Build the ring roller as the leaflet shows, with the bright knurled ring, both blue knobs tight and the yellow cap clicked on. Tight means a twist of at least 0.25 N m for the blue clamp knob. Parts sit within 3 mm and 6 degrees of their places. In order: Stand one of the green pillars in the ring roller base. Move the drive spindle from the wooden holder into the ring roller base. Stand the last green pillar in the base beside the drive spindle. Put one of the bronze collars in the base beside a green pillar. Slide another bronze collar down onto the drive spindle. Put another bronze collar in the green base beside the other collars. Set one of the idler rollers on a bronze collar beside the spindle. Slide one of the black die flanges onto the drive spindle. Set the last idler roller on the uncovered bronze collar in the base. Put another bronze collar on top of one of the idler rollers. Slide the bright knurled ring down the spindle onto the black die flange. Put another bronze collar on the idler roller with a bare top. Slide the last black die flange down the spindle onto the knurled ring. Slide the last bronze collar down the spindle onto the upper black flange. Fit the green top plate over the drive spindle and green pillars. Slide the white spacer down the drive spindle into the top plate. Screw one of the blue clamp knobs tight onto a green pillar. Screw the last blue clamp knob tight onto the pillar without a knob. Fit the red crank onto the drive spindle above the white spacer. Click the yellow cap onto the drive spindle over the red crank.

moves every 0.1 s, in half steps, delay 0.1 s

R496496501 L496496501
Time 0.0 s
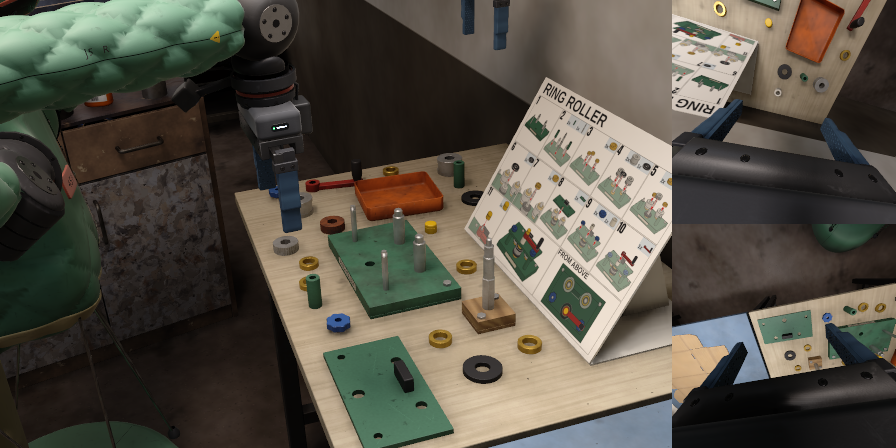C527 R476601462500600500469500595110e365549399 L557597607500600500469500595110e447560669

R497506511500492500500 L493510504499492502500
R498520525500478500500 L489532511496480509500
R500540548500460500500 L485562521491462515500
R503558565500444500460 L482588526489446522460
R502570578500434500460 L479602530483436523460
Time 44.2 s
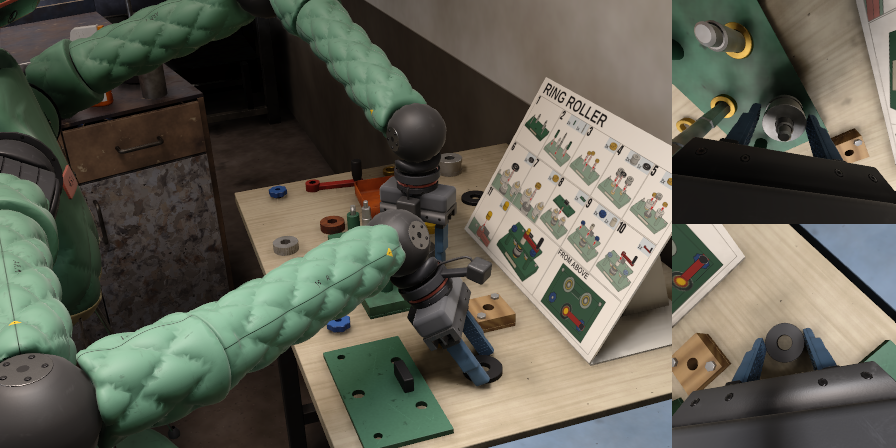C527 R538673474551585486474500403053e422613392 L521665535499600500587501451063e458570639

R484452527 L501434512
R467448554 L504410530
R457448578 L509412556
R453446589 L518432584
R453448589 L523468603
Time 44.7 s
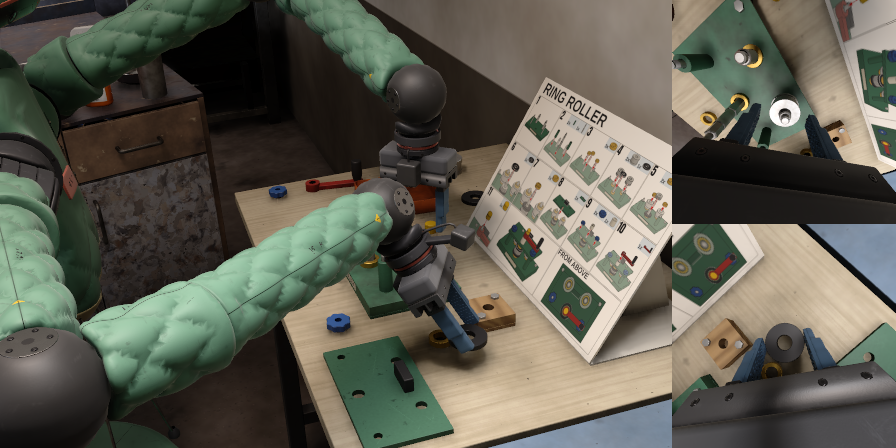C527 R532663484551585486474500403053e426604394 L522649540499600500587501451063e454563644

R455450587e543422538 L525494609
R453450587e545422544 L524512614500500500503
R451450588e546418550 L524518614
R451450588e545416554 L524520614
R451448590e545416560 L524518614
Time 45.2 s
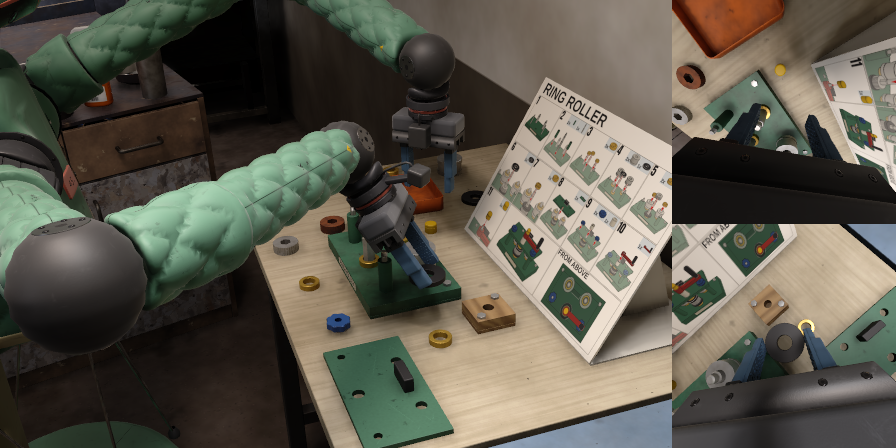C527 R521651506551585486474499403053e436583404 L529648568499600500587501451066e450563664

R453448589e545418567 L525520616
R453448587e541420568 L524518614
R454450585e537422571 L524518612
R453450587e537424575 L524520614
R458458577 L524520614
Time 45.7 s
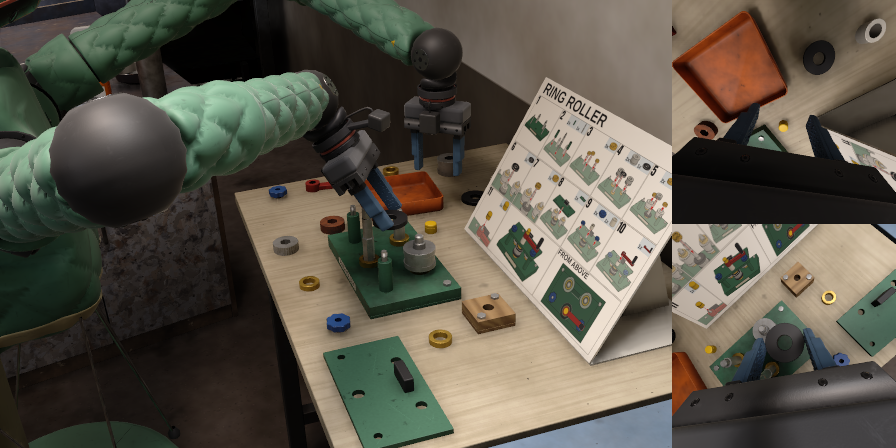C527 R509639529551585486474499403053e445561420 L536653597499600500587501451066e446567682

R466472561 L524518614
R477488539 L525518616
R489502520 L524520612
R495508505 L521520604
R496506501 L519514588
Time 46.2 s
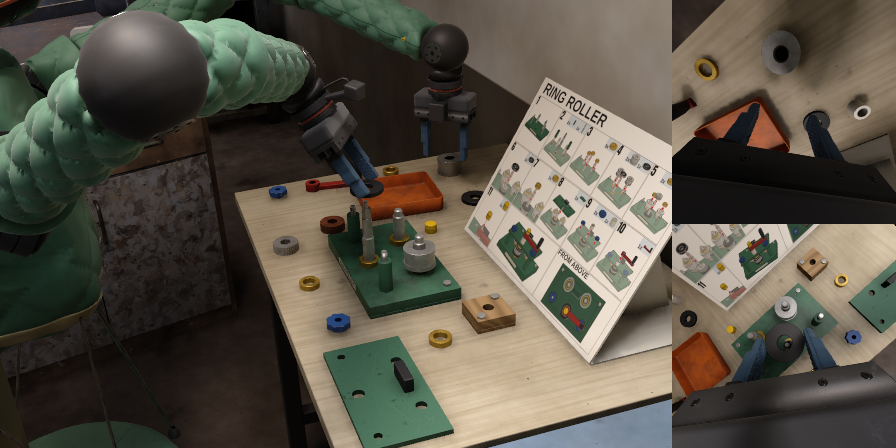C527 R502634542551585486474500403053e449550432 L542659626499600499587501451066e441574697

R496502501 L512508561
L506504540
L501500520
L501498512e508508492
hold
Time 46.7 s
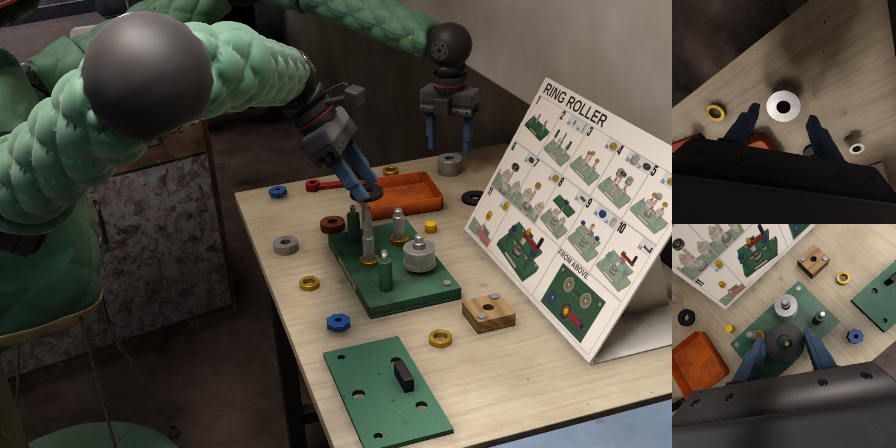C527 R502636542551585486474500403053e450550432 L546662640499600500587501451066e439577703

hold
L496498501
hold
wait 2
R496512499 L496512499499502498500
R494532500501500502500e522520506 L495528497
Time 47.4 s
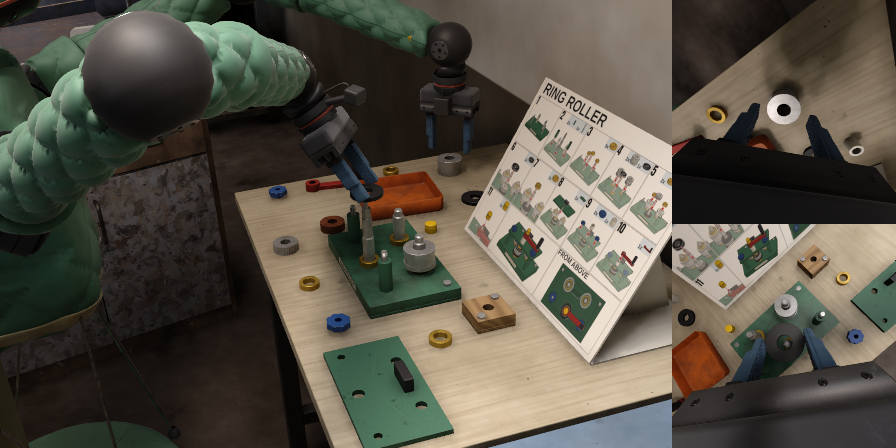C527 R502636542551585486474500403053e450550432 L546662641499600500587501451066e439577703

R494550500e530526511 L498540499
R496558501e535526515 L498542501
R496558501e534522518 L498532501
R496556501e534522518 L496520501
R496542501 L498506501
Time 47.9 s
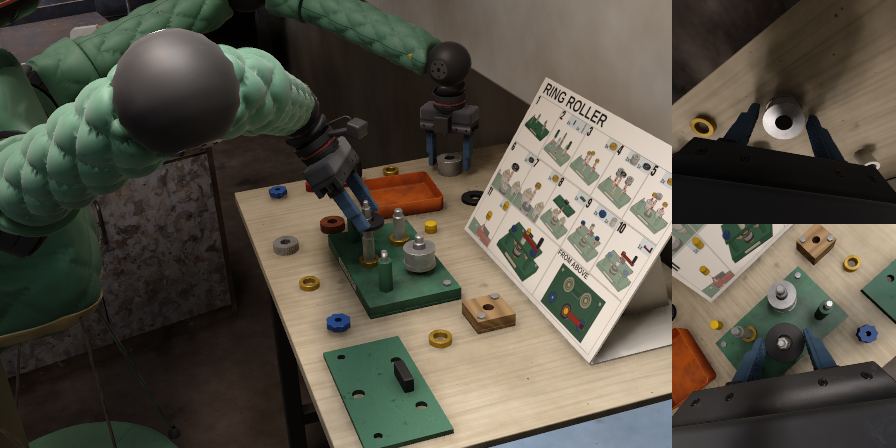C527 R502650542550585486474500403053e455555434 L546672641500600500587500450066e440581703

R496532501
R496538501
R496548501
R498542501e529524517
R498526501
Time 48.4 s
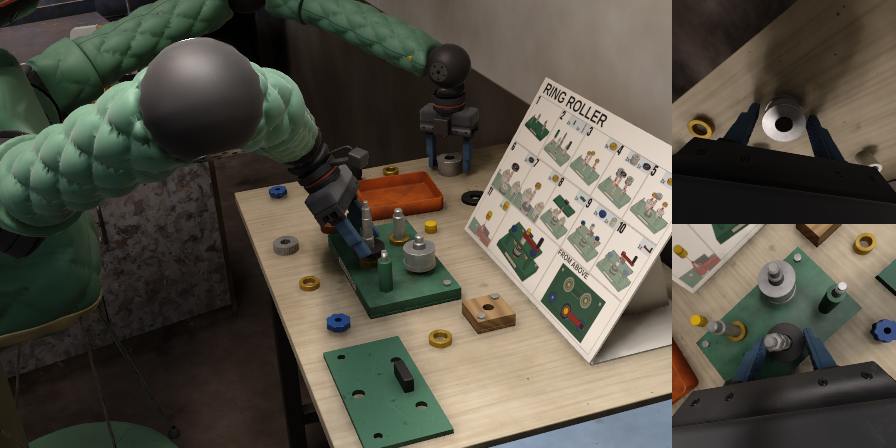C527 R502662542550585486474499403053e461558437 L546673641500600500587500450066e440581703

R496512501
L496496501
hold
hold
R498496501500500500512 L498498501500500500460
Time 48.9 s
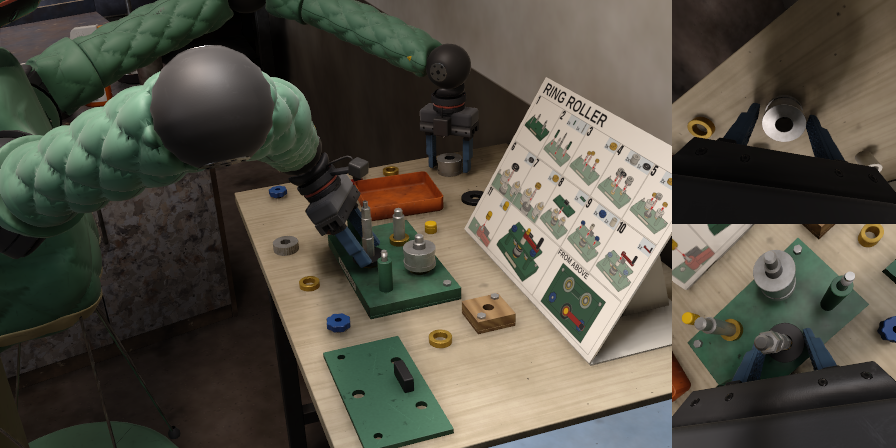C527 R501665542550585486474500403053e463560438 L546673641500600500587500450066e440581703

L498498501500500500460
L498496501500500500460
L498496501499500498460
R498494501 L498492501499500498490
R498474501 L496474499500500500490
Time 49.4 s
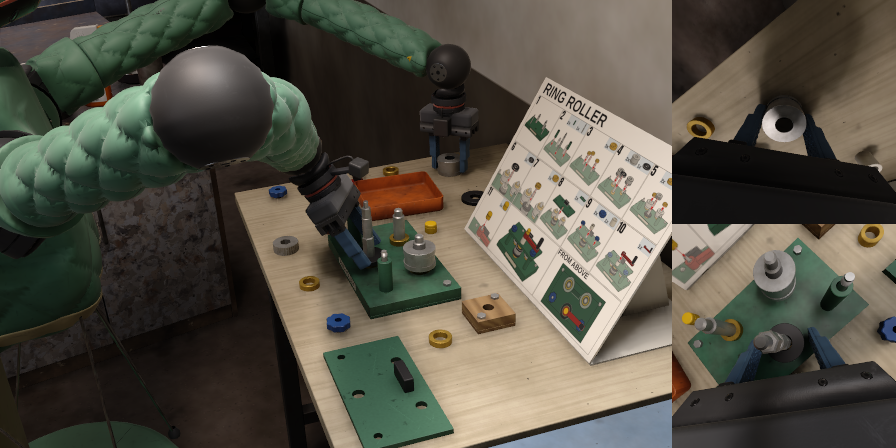C527 R501665542550585486474500403065e462560438 L546673641500600500587499450051e440581703

R492454500501500502500 L494452491500500500490
R465440495505500517500e468496467 L482432465502502499500
R434446486510498537483e456512445 L470428435502506499500
R406482480514498552500e462538436 L461442409500510500500
R395522478516500560500e477558444 L459462399500510500500
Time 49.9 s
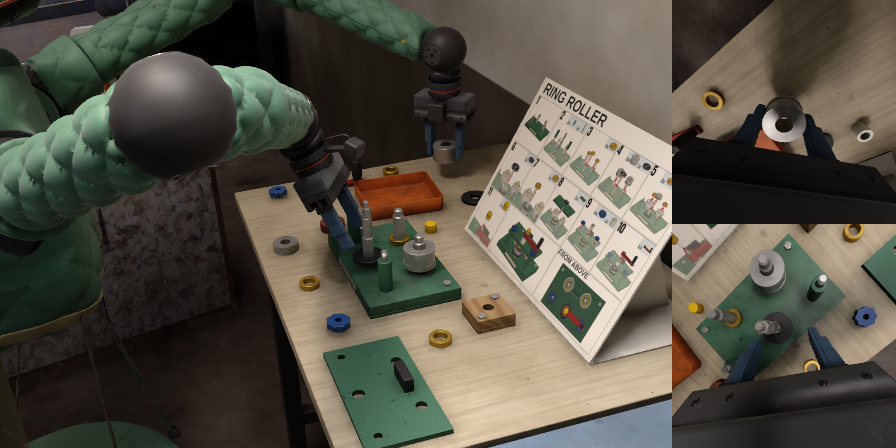C527 R493654540536593491475500403065e454559430 L542661632500600501585500448051e439575701

R407544483513500557500e493564456 L458474397498510501500
R429542488509500543500 L458474395498510501500
R457532493507500525500 L456472396498510501500
R477522498503500512500 L455470394500510500500
R492512500 L454470396500510500500
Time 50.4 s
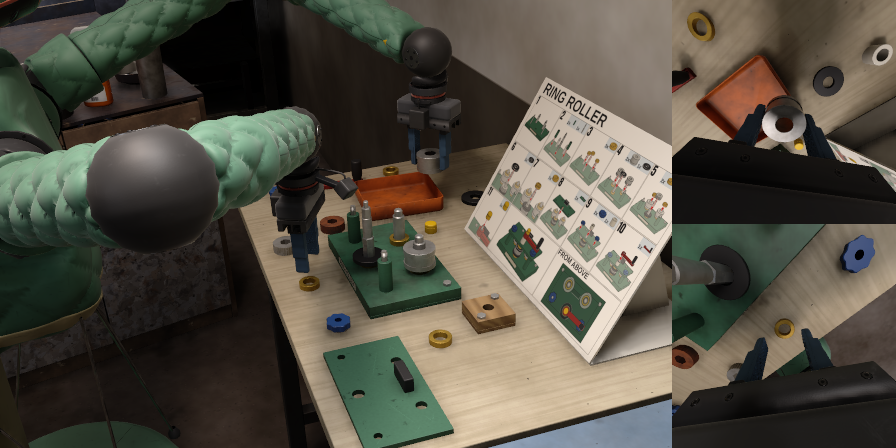C527 R475664536500600500475500403048e450571419 L531655605500600500580500440051e442568692

L455472392500510500500
R498500501 L455472394500508500500e524488434
L458472395500508500500e523486430
L456470396498510501500e523490430
L456474396498510501500
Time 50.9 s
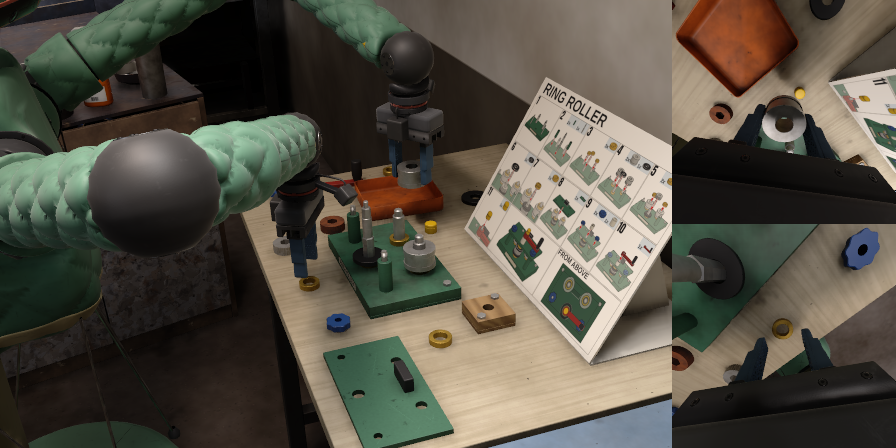C527 R475665536499600500475500403048e450572418 L521649577500600500575500434051e446562677

L462480413500508500500
L469488432500506500500
L481498461
L490508486
L496508499500502500500
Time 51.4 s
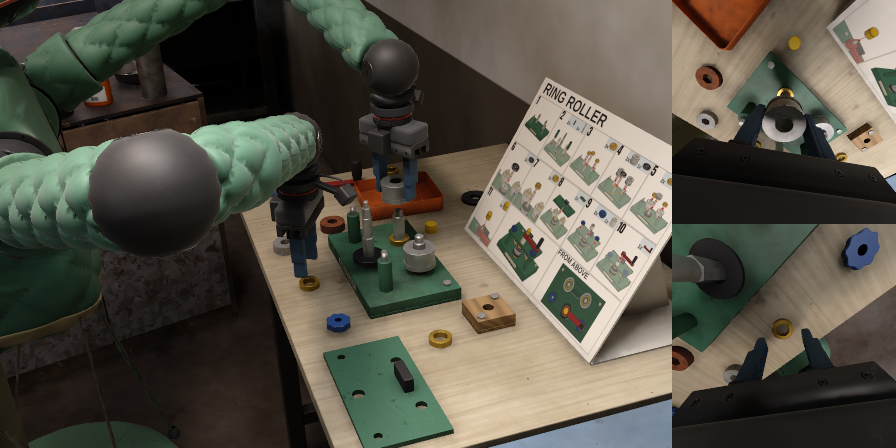C527 R475665536500600500476500403048e451572419 L514647559500600500572500430051e449560665

L498504501
hold
hold
hold
hold
hold
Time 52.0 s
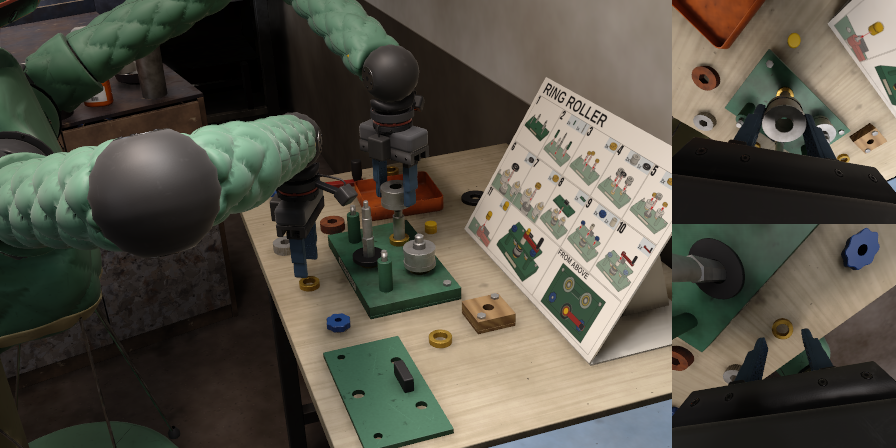C527 R475665536500600500475500403048e451572419 L513649559500600500571500430051e450561664

hold
R499510502 L499510502498500501500
R499524504 L501526502
R499534504 L501534502
R499534502 L500530500
R496528501499500498500 L498536501
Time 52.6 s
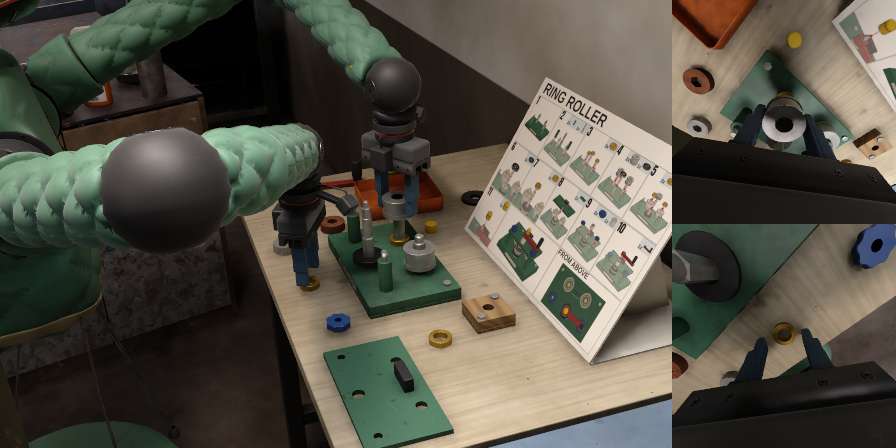C527 R475671537499600500475500403048e453573420 L514654559499600499571500430051e451564664

R496516501 L496546501
R499506502 L496540501
L499526502
L499510502
R496496501
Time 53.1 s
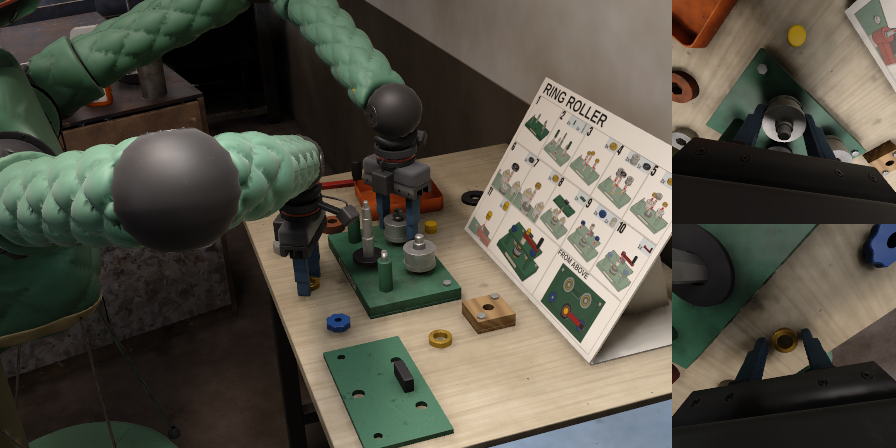C527 R475674537500600500475500403048e455573422 L514665559499600499571500429051e453569663

hold
hold
R498496501500500500460 L497498503500500500512
R498496501500500500460
R498496501500500500460
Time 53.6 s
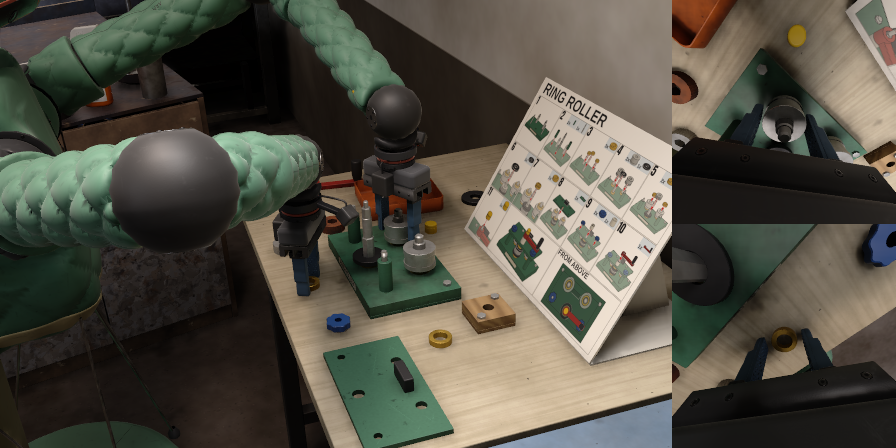C527 R475674537500600500475500403048e454573422 L514665559500600500571500430064e453569663

L498496501
R498498501500500500467
hold
L498494501
L498476501
L496454501
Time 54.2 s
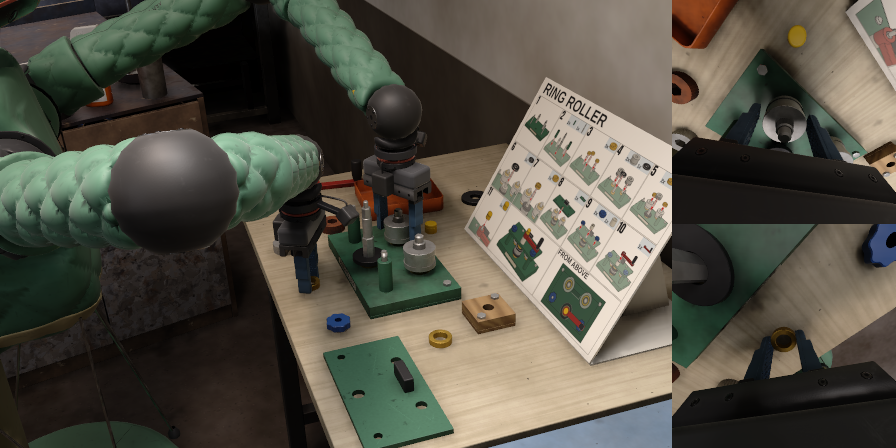C527 R475674537500600500476500403032e454573421 L514664559499600500571500430063e453569663

L497426503
L493406506
L484402517503500495500
L468406529508500492500e466438511
L447430549515500486500
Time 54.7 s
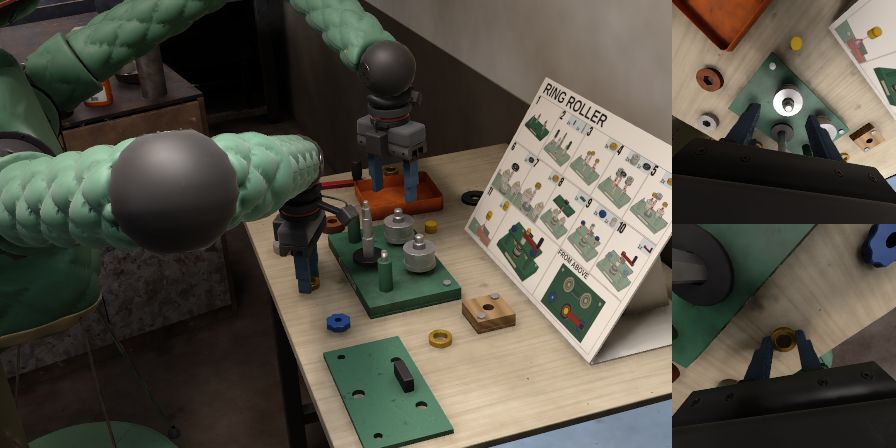C527 R475674537500600500476500403032e454573421 L512645561502600501571499429063e449560666

L432462562518500483496
L422494571520500480500
L420510573522500480500
L420522573522500480500
R498494501 L422524571522500480500
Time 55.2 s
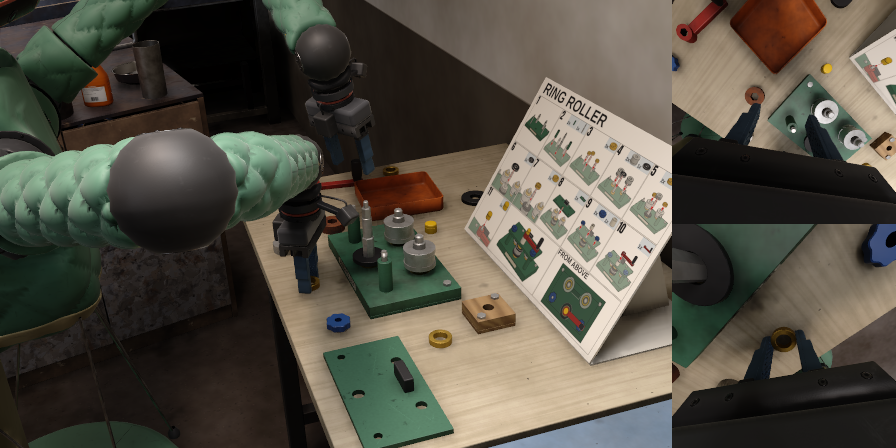C527 R475674537500600500475500403032e454573421 L494640577518597517571499429063e435541674

R499476502 L423526570522500480500e463456502
R499452502e490494494 L422526571522500482500e464458495
R499424502e483488490 L430520562518500483500e471466493
R503404503e477478492 L438518554517500485500e479476491
R513394511e484466502 L458512536512500491500e491486490
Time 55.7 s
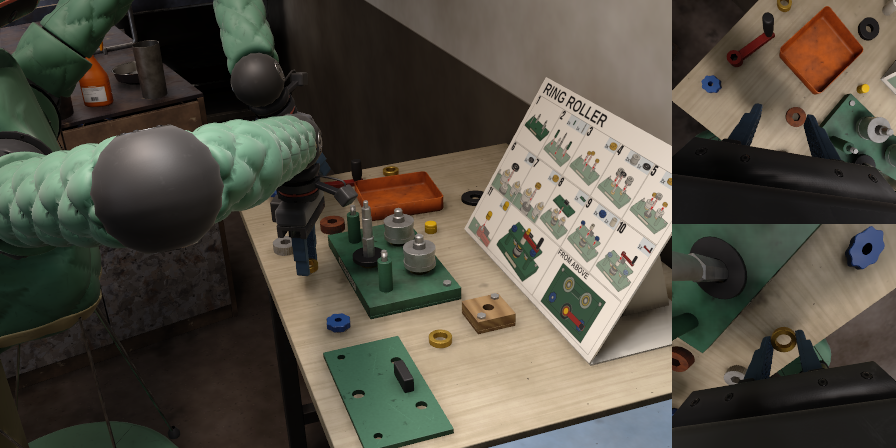C527 R475663537500600500476500403032e451572420 L476647594534588533570499429059e423529676

R527394518e492460517 L471508524507500494500
R547406529e509454533 L487502514
R564422539e523454548
R579440549e537458562
R586460552e545466569
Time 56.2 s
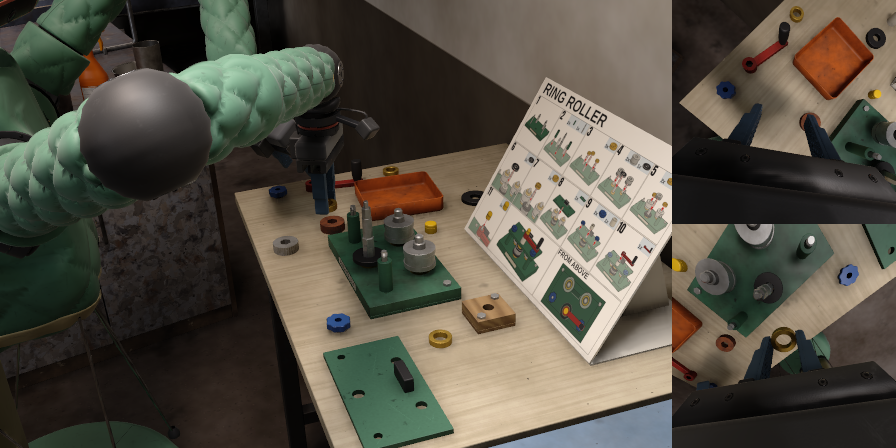C527 R487640544500600500476500403032e450561424 L472648599537585537571499429059e420526675

R591474552e551472573
R591484552e553480575
R584514550e557494574
R570542544e557510566
R547558529e548520549
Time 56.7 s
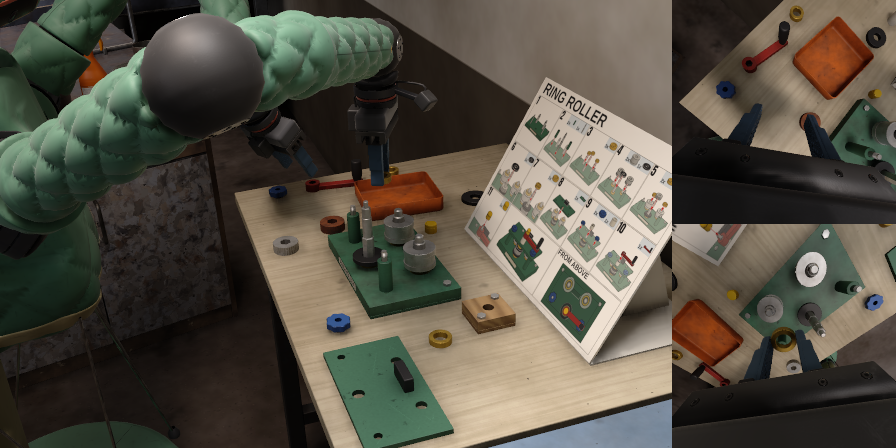C527 R509638556499600500475499403032e461553441 L471648599537585537571500429059e420526675

R524556514e535522530
R505542505e523520515
R499524502e517514510
R498510501e513510509
R498504501e510508508
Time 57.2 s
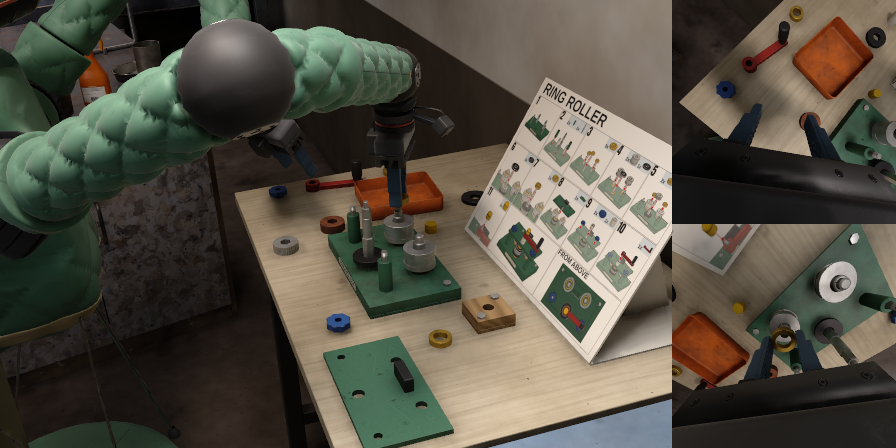C527 R514649559500600500475500403032e468557448 L471648598537585537570500429059e420526675

Re508508508
R496498501
hold
hold
hold
R496510501
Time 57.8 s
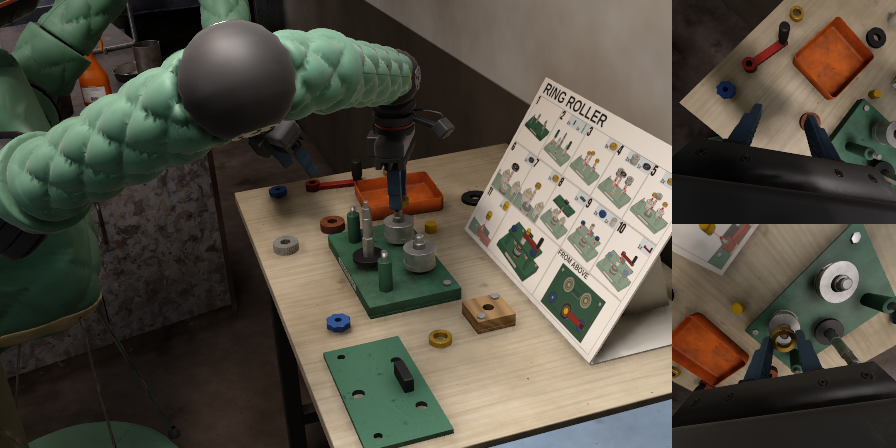C527 R514650559500600500476500403032e468557448 L472648599537585537571500429059e420526675

R494524500
R494530500
R496524501
R496520501
R496514501
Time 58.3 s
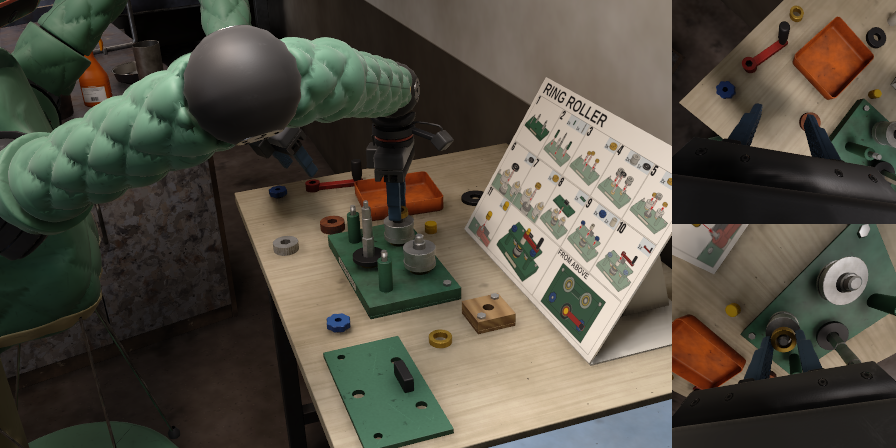C527 R514656559500600500476500403032e469558448 L472648599537585537571500429059e420526675

R496508501
hold
hold
R498496501
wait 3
R496496501500500500513
hold
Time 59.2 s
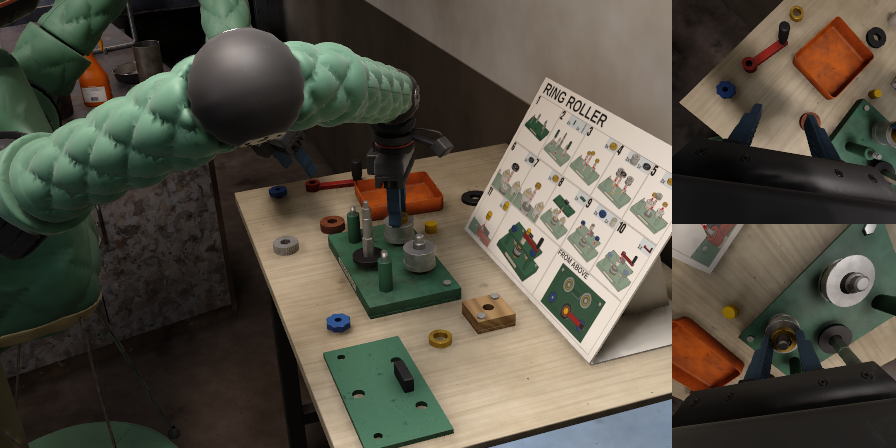C527 R514658559500600500475500403032e470559449 L472648599537585537571500429059e420526675

hold
hold
hold
R500484500 L495504489
R498464494 L490514472
R502450468 L484526446
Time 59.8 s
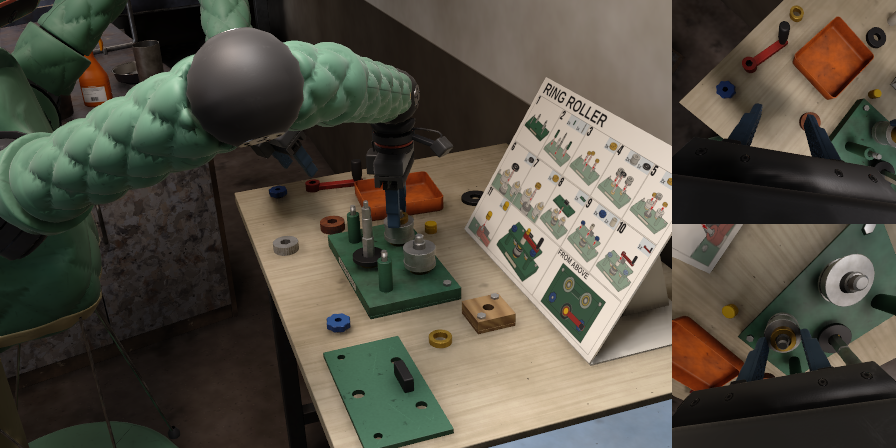C527 R514657559500600500476500403045e470559448 L471649598537585536571499429059e421526674

R508450436499502498503 L479536427
R513464408 L475542414e555526405
R513480393 L476544411
R514494389 L480536425
R514496391e457556424 L483528444500500500500
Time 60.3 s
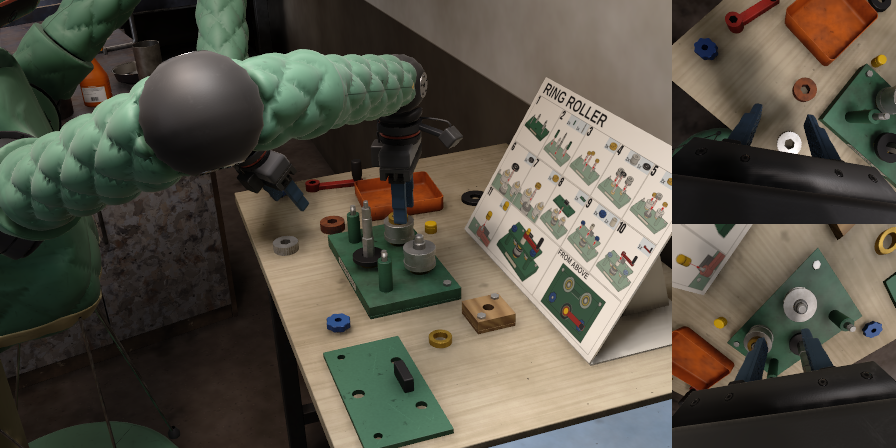C527 R516648542501600500475501403048e459561433 L467658579537585537571500429059e431530654

R516494390498500501500 L487518466
R516494388 L490510480
R514498389 L495504489
R514504389 L497500495
R513524399e462566450
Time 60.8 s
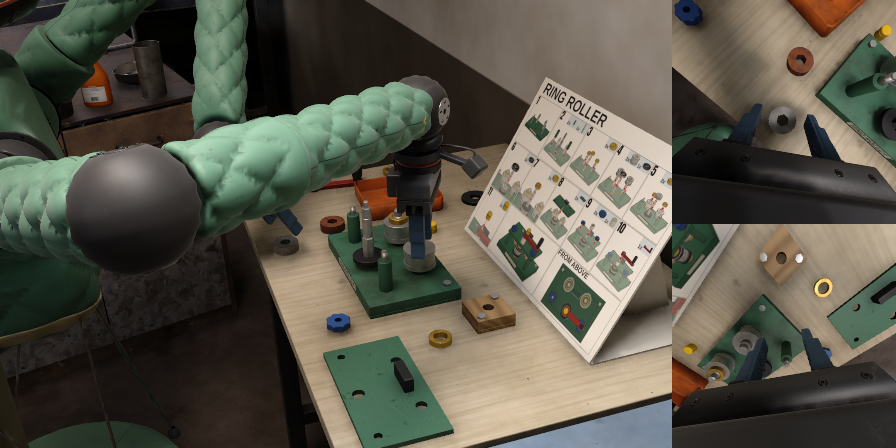C527 R521648513500600500475501403048e445576413 L464663570537585537571500429059e436533645

R513548410e470568458
R506564438
R502564462
R499546488
R499528498
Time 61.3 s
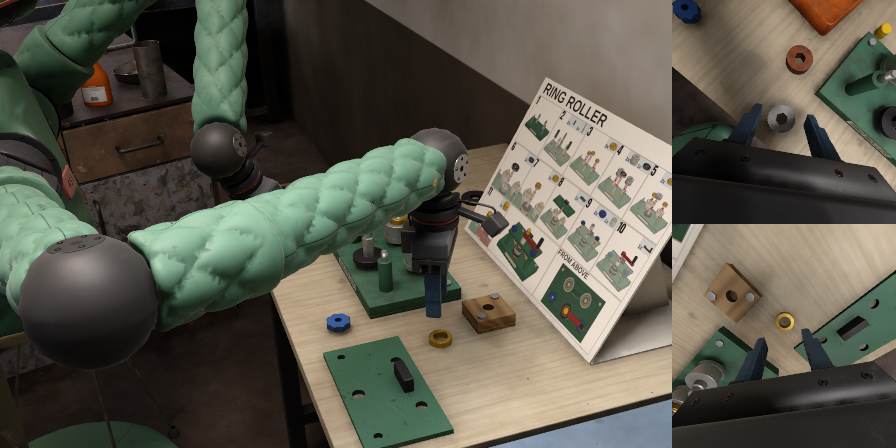C527 R523660493500600500475500403048e437590403 L464664570537585537571500429059e436533645

R498514501
R498506501
hold
hold
L498498501
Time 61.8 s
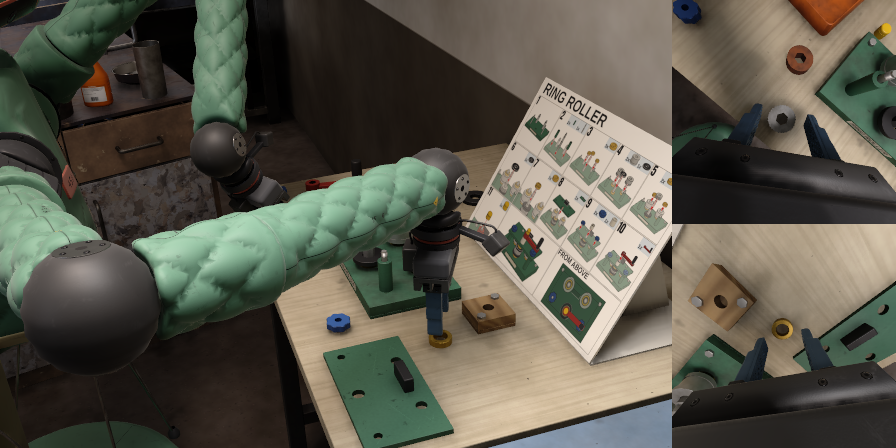C527 R524665493500600500475500403048e437591402 L464664570537585537571500429059e436533644

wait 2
L498510501500502500500
L498524501499504498500
L498534501501504498500
L498534501
L498528501500502500500
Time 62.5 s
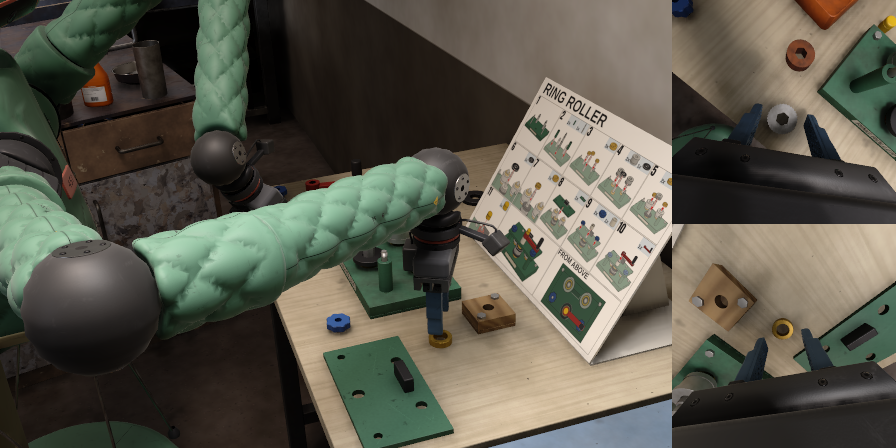C527 R524665493500600500475500403048e437591403 L464668570539585536569500428059e438536643

L498516501e513516488
L498506501
hold
hold
hold
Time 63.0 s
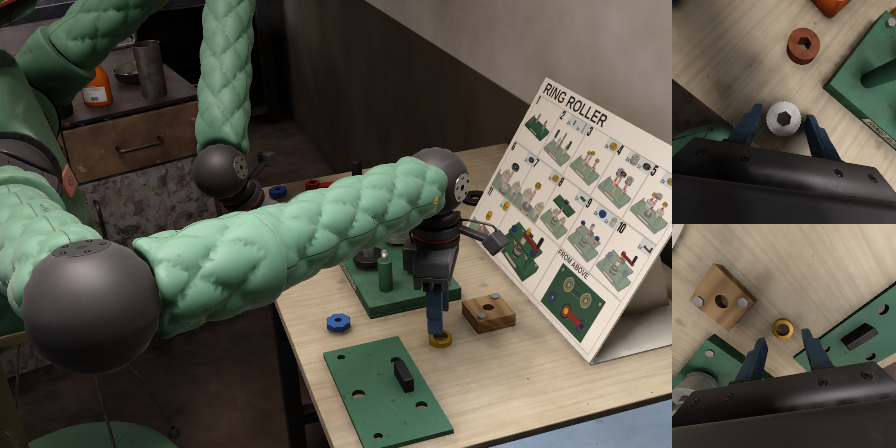C527 R524665493500600500475500403048e437591403 L464673570539585536569500427059e440538640

L498496501500500500460
L498496501500500500460
L498498501500500500460
L496498501500500500460
L496498501500500500490
L496498501500500500490
L498486501500500500490
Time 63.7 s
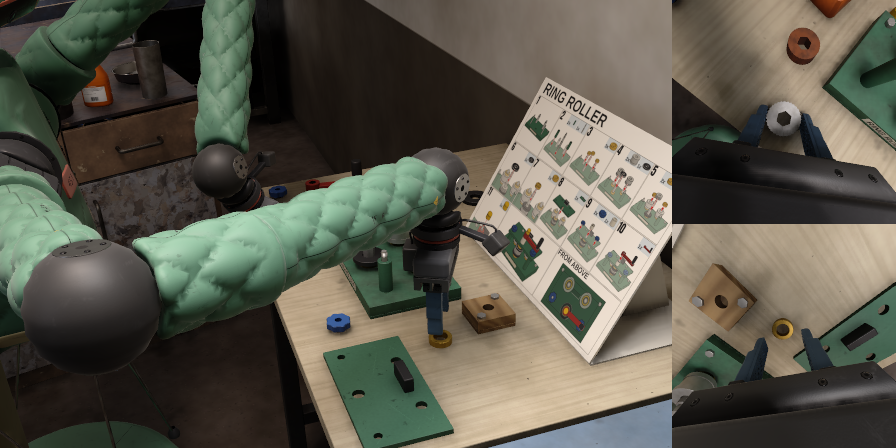C527 R524665493500600500475500403048e437591403 L464672570539585536569500427045e440538640

L500464500
L514438492500506500500
L531416477500512500500
L552412463500520500500e480480511
L570418450499526498500
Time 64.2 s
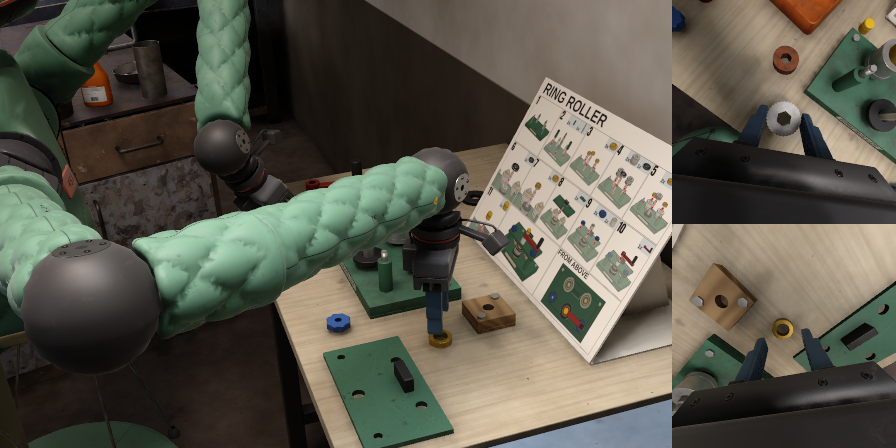C527 R524665493500600500475500403048e437591402 L469660566540585534564500423045e436533644

L578428444499530498500
L582428441499532498500
L580428442499532498500
L580428442499532498500e512514493
L574436445499528498500e515516488
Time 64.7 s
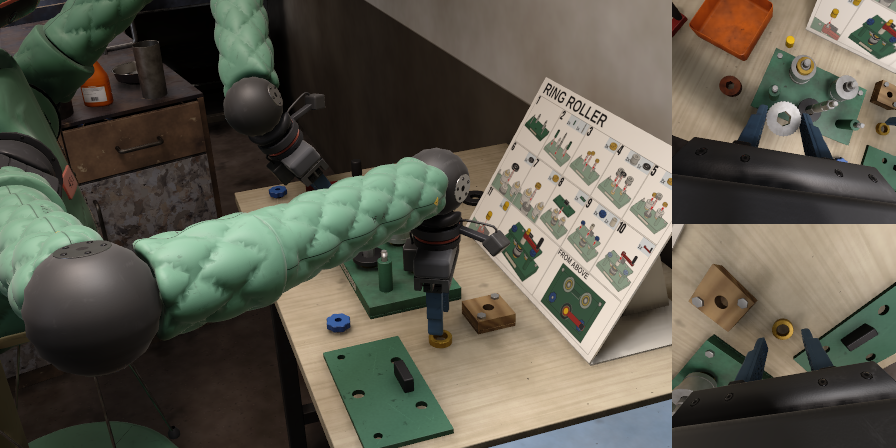C527 R524665493500600500475500403048e437591403 L489642552548585522542500409045e434532646

L560450455499524498500e517518487
L541470468498518499500e518520489
L523492484498510499500
L507506496500504500500
L500508500
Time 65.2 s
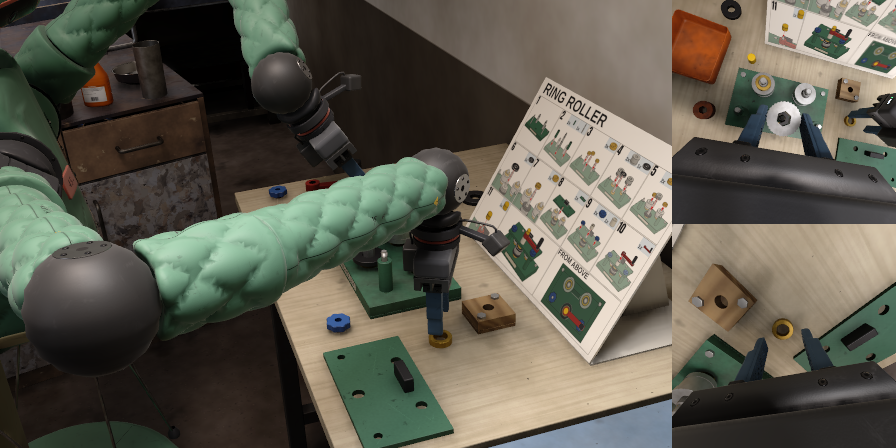C527 R524665493500600500475500403048e437591402 L502634543551585514527499404045e436534645

hold
hold
hold
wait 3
R499508502 L498516501500502500500
R499522502 L498536501500504500500
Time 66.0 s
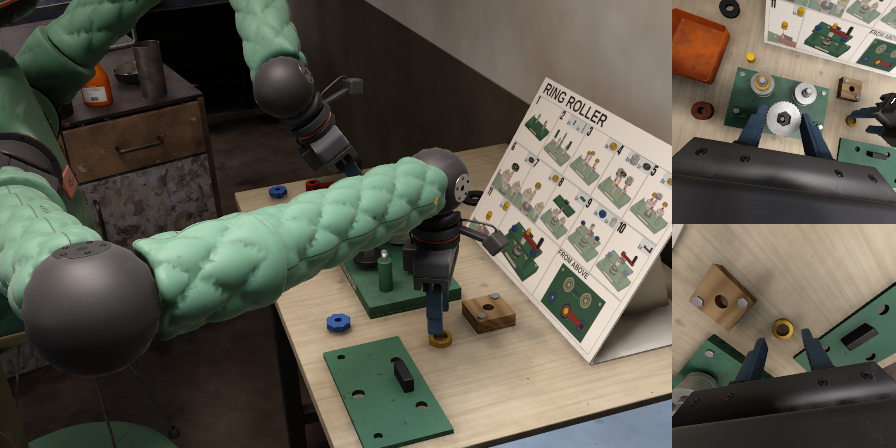C527 R524665493500600500475500403048e437591402 L502635543551585514527500404045e437534644

R499534502 L498548501
R499534502 L498544501
R499526502 L496544501
R496514501 L496542501
R496504501 L496540501
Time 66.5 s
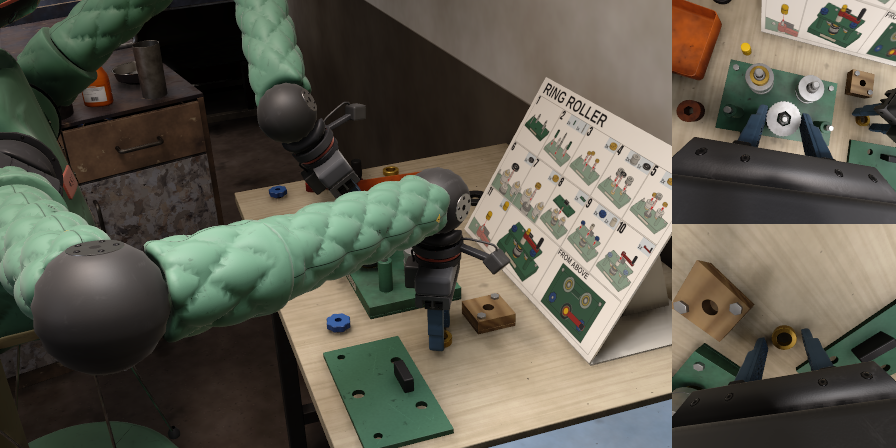C527 R524673493500600500475500403048e439591403 L502646543551585513525500403045e441540643

L496540501e520526480
L496542501500498500500e521528478
L496542501499496498500e522532475
L498538501e522530480
Re510502506 L498528501500498500500e516526483
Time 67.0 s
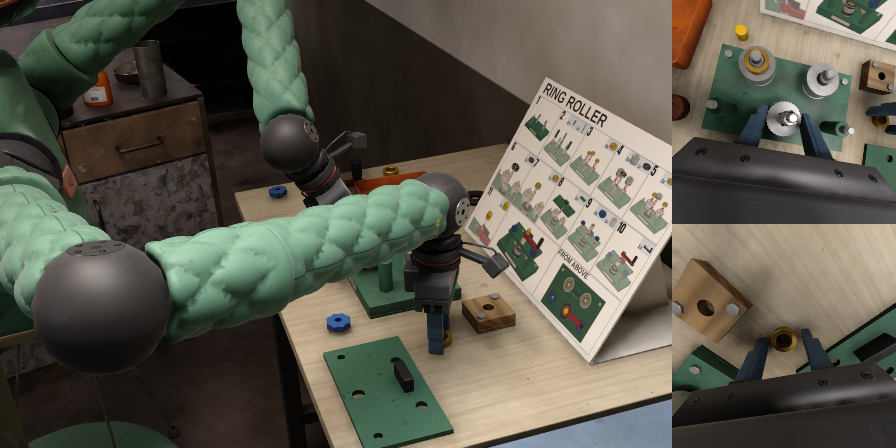C527 R524674493500600500475500403048e439592403 L502658543551585514526500404045e445545639

L498512501e513520488
L496502501e510516489
hold
hold
R498498501500500500460 L498498501500500500511
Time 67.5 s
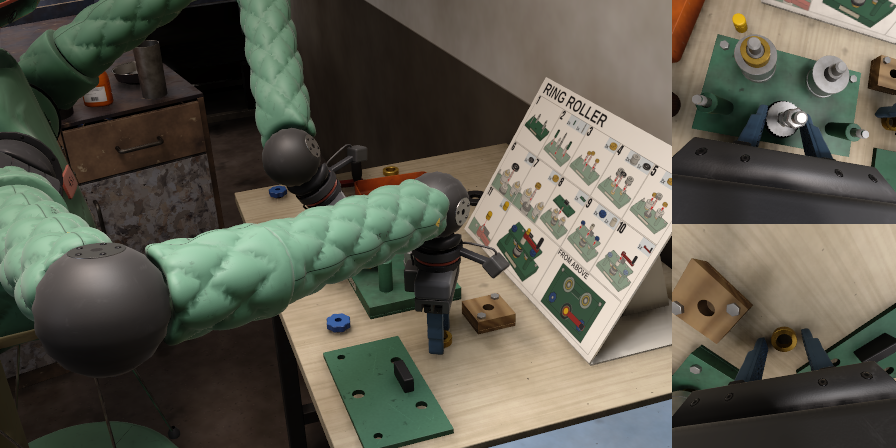C527 R524674493500600500475500403048e439592403 L502662543551585514527500404045e446546637

R498498501500500500460
R498496501500500500460
R498496501500500500460
R498496501500500500490
R496496501500500500490
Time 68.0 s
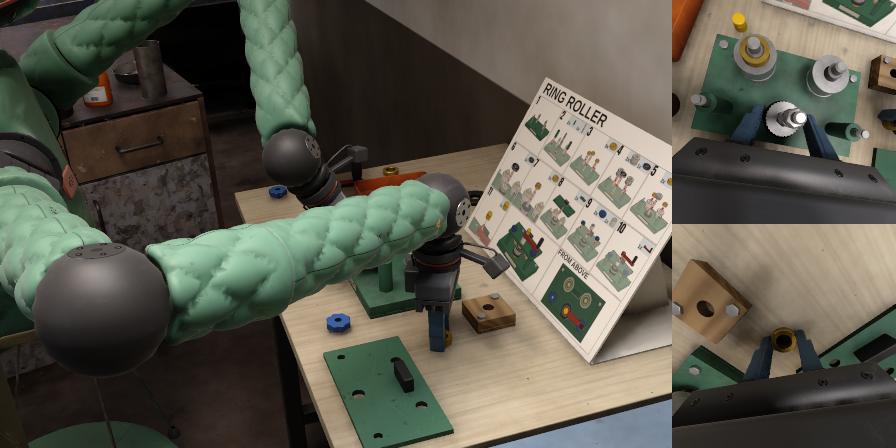C527 R524674493500600500475500403033e439592403 L502663542551585514527500404056e446547637

R496496501500500500490 L497492503
L499474502
L502450506
L510424516
R499492502 L523412533e479474539
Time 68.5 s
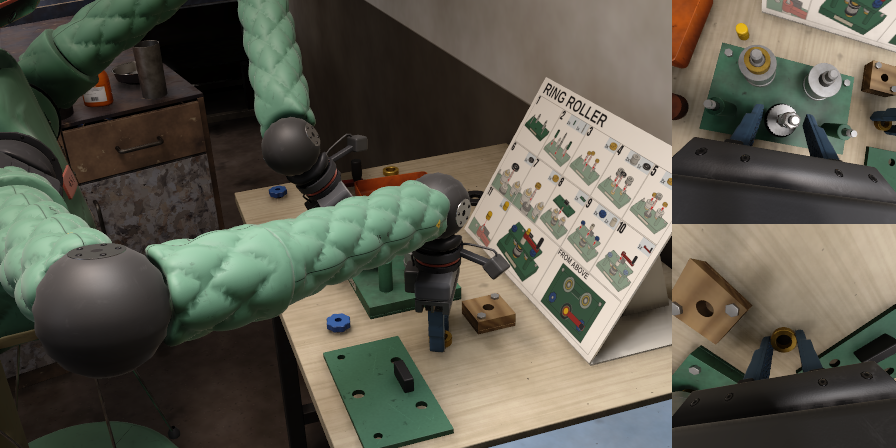C527 R524674493500600500475500403033e439592403 L502656543551585514527500404056e445545639

R498478507 L544430557
R498460515 L559458575500500500511
R495450543 L568494585
R493446568e540452541 L571516589e514536552
R492446587e551444553 L571530589e517540547
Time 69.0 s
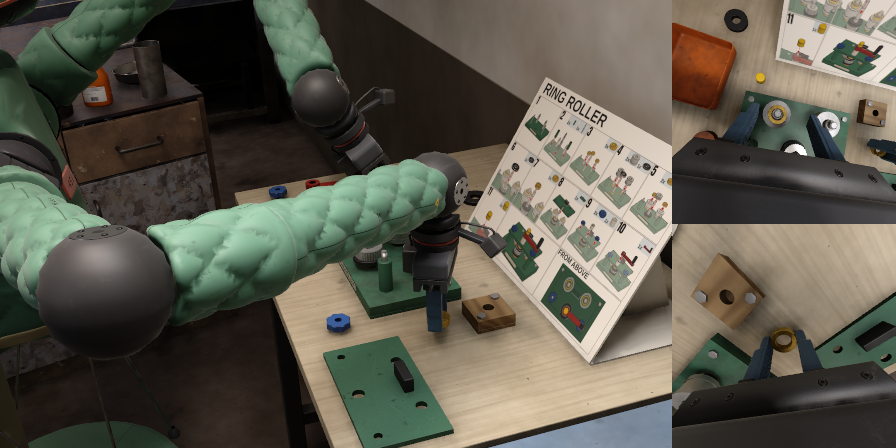C527 R524667499500600500475500403033e440589405 L516646560551585515527500404067e441541654

R491446589e550444557 L569530587e516542545
R489442592e549440561 L566530586e518546545
R491444591500500500500e548442564 L569530587e518548543
R491444591e549444568 L569530587e517550541
R491452583 L568530585e516552537
